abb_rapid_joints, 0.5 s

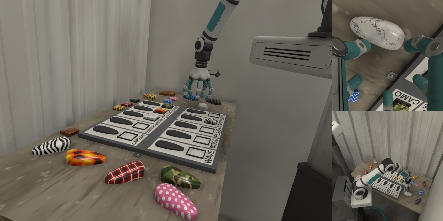R joints -18 55 93 0 32 -106, 593 169 69, 0 0 -100, -55 83 0, 89, tips 0 -53 146, 50 -16 146, 31 42 146, -31 42 146, -50 -16 146. Torso joints 866. Base. Camera -425 639 330, 91 -28 -31, -26 -96 9
MoveAbsJ [-17.5,54.6,93.5,0.2,31.7,-106.2], vmax, fine, tool0;
g_MoveTo 88.5;
Set_thumb [0.0,-52.6,146.3];
Set_index [49.7,-16.3,146.4];
Set_middle [30.9,42.0,146.4];
Set_ring [-30.5,42.2,146.3];
Set_little [-49.6,-16.0,146.1];
Set_torso [865.5];
Set_base [0.0,0.0,0.0];

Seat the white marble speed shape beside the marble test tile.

MoveAbsJ [-12.9,56.9,93.4,-0.4,29.6,-109.4], vmax, fine, tool0;
g_MoveTo 88.7;
Set_thumb [0.0,-52.9,146.3];
Set_index [50.1,-16.5,146.4];
Set_middle [31.0,42.4,146.4];
Set_ring [-30.8,42.4,146.3];
Set_little [-50.6,-16.6,146.1];
